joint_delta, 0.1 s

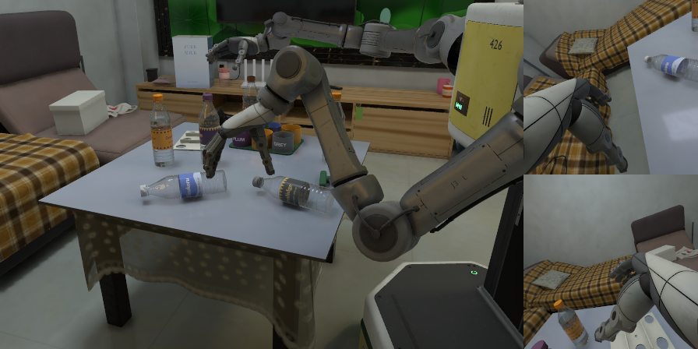R joints 18 83 -6 73 120 -34 19, 676 -682 803, 56 63 -53, 81 -55 20, 96, tips 10 -5 133, 25 107 135, 7 107 136, -11 108 131. L joints 40 -5 -30 110 -7 -115 38, 597 -1 684, 0 0 -100, -100 0 0, 104, tips 9 10 133, 25 -112 135, 6 -113 135, -11 -113 131. Torso joints 423. Base. Camera 570 801 1022, -2 -92 -40, -100 2 0

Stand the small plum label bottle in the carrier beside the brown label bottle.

R581533395539423471514500t500500500i500500500m500501500r500500500 L503499502500501497499500 T498 B500500500
